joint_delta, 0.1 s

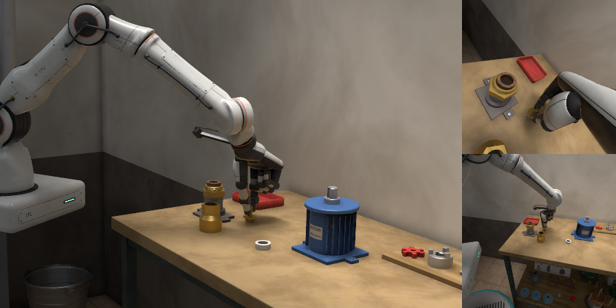R joints -17 38 88 32 57 -115, 627 311 46, 0 -1 -100, 7 100 -1, 0, tips 21 52 176, 23 80 178, 9 64 90, -14 60 79, -31 59 72. Torso joints 498. Base. Camera 1475 -1476 585, -44 87 -20, 89 46 2

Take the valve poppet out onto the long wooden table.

R500499505507493495500t501510497i501489496m500499500r500500500l501500500 B500500500
